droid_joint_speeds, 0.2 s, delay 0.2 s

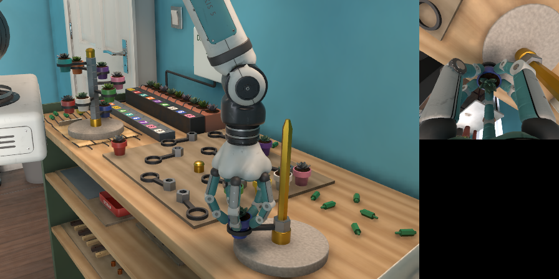R joints 16 35 119 0 26 74, 490 -119 77, 0 0 -100, 0 -100 0, 39, tips 0 -27 146, 26 -8 146, 16 22 146, -16 22 146, -26 -8 146. Torso joints 804. Camera 160 -844 504, 33 89 -33, 94 -35 0

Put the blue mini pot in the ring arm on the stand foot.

[0.00, 0.01, 0.00, 0.00, -0.01, 0.00, 0.85, 0.000, 0.000, 0.000, 0.000, 0.000, 0.000, 0.000, 0.000, 0.000, 0.002, -0.005, -0.005, 0.000, 0.000, 0.000, 0.000]
